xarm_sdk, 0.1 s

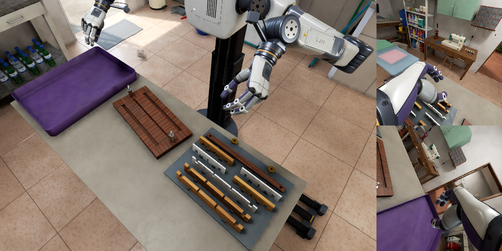R 485 -365 287, 45 -15 -88, 79 53 31, 41, tips 15 18 124, 24 74 125, 6 75 125, -10 40 66, -21 39 60. L 524 387 444, 54 -45 -71, -66 -75 -2, 34, tips 15 -22 124, 24 -70 126, 6 -71 125, -10 -40 66, -21 -39 60. Base. Camera 907 588 905, -44 -40 -80, -66 75 -1
right.set_servo_cartesian([484.7, -364.5, 286.7, 160.6, 20.8, 116.6])
right.set_gripper_position(361)
right.move_thumb(15.1, 18.5, 124.4)
right.move_index(23.6, 73.6, 125.4)
right.move_middle(6.0, 75.0, 125.4)
right.move_ring(-9.9, 40.2, 66.2)
right.move_little(-20.9, 39.4, 59.9)
left.set_servo_cartesian([523.5, 386.8, 444.5, -178.8, -44.6, -41.9])
left.set_gripper_position(299)
left.move_thumb(15.0, -21.5, 124.4)
left.move_index(23.8, -69.5, 125.7)
left.move_middle(5.8, -71.2, 125.4)
left.move_ring(-10.0, -40.3, 66.5)
left.move_little(-21.0, -39.4, 60.0)
base.move(0.0, 0.0, 0.0)

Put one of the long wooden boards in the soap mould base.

right.set_servo_cartesian([484.5, -365.0, 286.6, 160.6, 20.8, 116.6])
right.set_gripper_position(315)
right.move_thumb(15.6, 23.9, 123.4)
right.move_index(23.6, 70.2, 124.9)
right.move_middle(6.0, 70.9, 124.4)
right.move_ring(-10.0, 40.2, 65.2)
right.move_little(-20.8, 39.4, 58.9)
left.set_servo_cartesian([546.5, 396.7, 390.0, -177.2, -41.6, -51.7])
left.set_gripper_position(257)
left.move_thumb(15.0, -24.0, 124.4)
left.move_index(23.8, -66.8, 125.7)
left.move_middle(5.8, -67.8, 125.4)
left.move_ring(-10.3, -40.2, 67.2)
left.move_little(-21.1, -39.1, 60.1)
